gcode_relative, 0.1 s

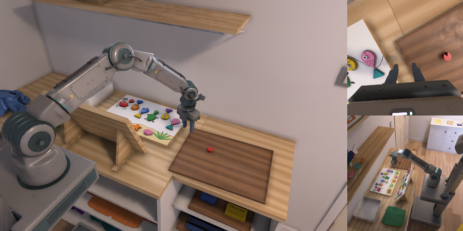R 646 -282 70, 7 -3 -100, -34 -94 1, 37. Base. Camera -266 -629 861, 73 34 -59, 44 -90 2

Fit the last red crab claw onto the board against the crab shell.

G91 G1 X-7.6 Y-26.0 Z-0.9 A-0.1 B-0.7 C5.7 S36.8
